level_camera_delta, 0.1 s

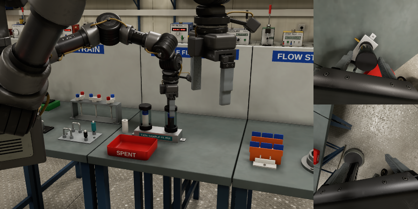R 107 191 677, 0 100 0, 36 0 -93, 110. L 52 462 1338, 0 100 -1, 9 -1 -100, 74. Base. Camera 591, 0 31 95, 100 2 0

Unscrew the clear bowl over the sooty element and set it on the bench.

R500500500 L500507499500500500467 B500500500
